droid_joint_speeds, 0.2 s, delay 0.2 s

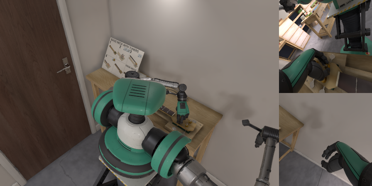R joints 96 103 -70 114 90 -71 12, 424 -458 1086, 0 -1 -100, 100 1 0, 9, tips 16 35 123, 23 59 124, 6 60 124, -10 40 65, -21 39 59. L joints 93 23 -93 83 124 -79 -83, 428 -16 920, 0 0 -100, 73 68 0, 14, tips 16 -33 122, 23 -61 123, 6 -63 122, -10 -40 63, -21 -40 57. Torso joints 249. Base. Camera -370 -400 1890, 56 51 -65, 68 -73 0

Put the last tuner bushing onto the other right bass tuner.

[0.00, -0.01, 0.00, 0.00, -0.01, -0.01, 0.01, 0.82, -0.002, -0.010, 0.006, 0.003, 0.007, 0.001, 0.000, 0.010, 0.005, 0.000, 0.000, 0.000, 0.000, 0.000, 0.000, 0.00, 0.01, 0.01, 0.00, 0.01, -0.01, -0.01, 0.61, 0.000, 0.000, 0.000, 0.000, 0.000, 0.000, 0.000, 0.000, 0.000, 0.000, 0.001, 0.007, 0.000, 0.000, 0.000, 0.000, 0.000, 0.000, 0.00]
